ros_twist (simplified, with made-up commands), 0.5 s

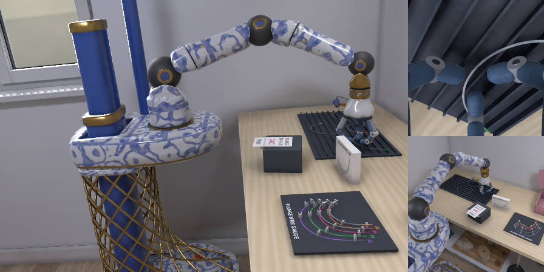R 665 -41 19, -1 -1 -100, 100 6 -1, 26, tips 0 -21 132, 18 11 133, -19 10 133. Base. Camera 308 -1174 480, -11 94 -33, 99 8 -10

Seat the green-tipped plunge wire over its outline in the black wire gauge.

twist: {linear: {x: 0.007, y: 0.000, z: -0.007}, angular: {x: 0.00, y: 0.00, z: 0.00}}
gripper: {position: 0.026}
thumb: {thumb_x: 0.000, thumb_y: 0.000, thumb_z: 0.000}
index: {index_x: 0.000, index_y: 0.000, index_z: 0.000}
middle: {middle_x: 0.000, middle_y: 0.000, middle_z: 0.000}
cmd_vel: {linear: {x: 0.000, y: 0.000}, angular: {z: 0.000}}
